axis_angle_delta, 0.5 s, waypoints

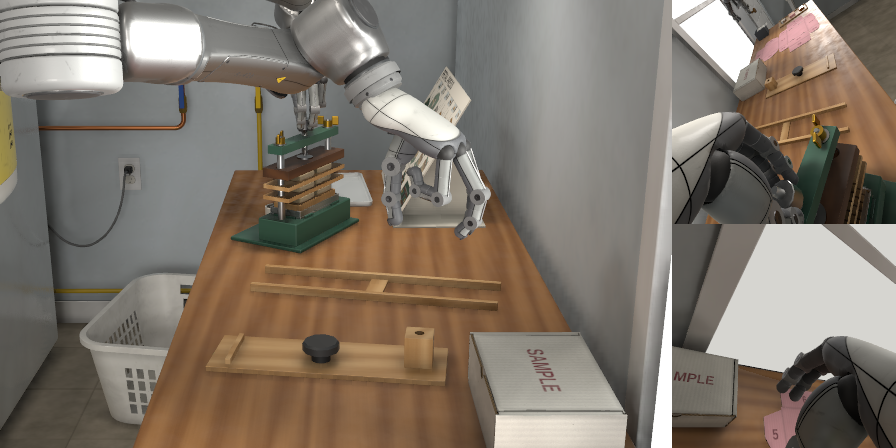R 703 -296 302, 0 0 -100, 86 -51 0, 66, tips 12 10 134, 26 92 136, 7 92 135, -11 44 71. L 544 559 230, 0 0 -100, -30 95 0, 21, tips 15 -32 134, 26 -68 135, 7 -71 135, -12 -46 60. Base. Camera 584 -1365 639, 1 95 -31, 100 -1 0

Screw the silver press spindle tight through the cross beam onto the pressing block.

right position: 0.0 0.0 0.0; rotation: 0.63 0.78 -0.05 0.1; gripper: 6.6; thumb: 0.0 0.0 0.0; middle: 0.0 0.0 0.0; ring: 0.0 0.0 0.0
left position: 0.2 0.2 -0.1; rotation: 0.00 0.01 -1.00 60.8; gripper: 0.6; thumb: 0.1 -2.4 -0.9; index: -0.2 1.2 -0.4; middle: -0.1 1.3 -0.5
base: 0.0 0.0 0.0
